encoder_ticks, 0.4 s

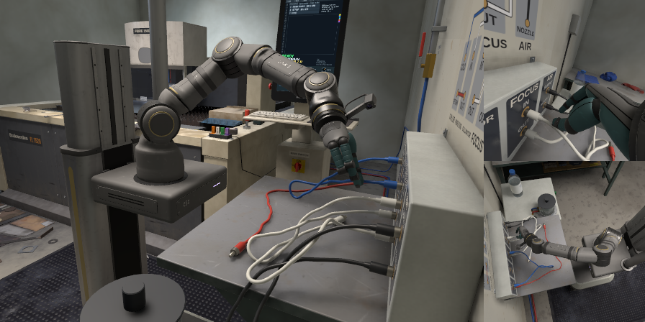R joints -49 47 -70 93 -9 34 108, 593 -142 145, 52 -19 -83, -6 -98 19, 5, tips 13 26 104, 13 53 106, 6 36 62. Torso joints 504. Base. Camera 633 -671 318, -41 87 -28, 90 44 3
1494,2581,1251,3111,1948,2434,3277,5,13,26,104,13,53,106,6,36,62,504,0,0,2048

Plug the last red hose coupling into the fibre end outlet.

1441,2649,1190,3101,1985,2698,3485,5,12,26,105,13,53,106,6,36,62,504,0,0,2048
